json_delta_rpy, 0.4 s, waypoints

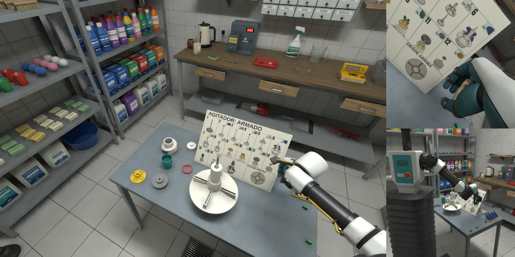R 376 -526 160, -7 6 -100, 83 -54 -9, 14, tips 15 32 124, 23 62 126, 6 61 125, -10 40 66, -21 39 60. Base. Head -18 42. Camera 69 -32 845, 71 -23 -67, -31 -95 0

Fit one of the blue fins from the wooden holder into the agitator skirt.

{"arm": {"position": {"x": -58.9, "y": -146.4, "z": -68.2}, "rotation": {"roll": -6.0, "pitch": -2.0, "yaw": -11.0}, "thumb": {"thumb_x": 0.0, "thumb_y": -0.4, "thumb_z": 0.1}, "index": {"index_x": 0.6, "index_y": -0.1, "index_z": -0.3}, "middle": {"middle_x": 0.3, "middle_y": 0.1, "middle_z": 0.1}, "ring": {"ring_x": -0.1, "ring_y": -0.2, "ring_z": 0.6}, "little": {"little_x": 0.5, "little_y": 0.0, "little_z": 0.0}}, "base": {"forward": -0.1, "left": 0.0, "turn_left": 0.0}}
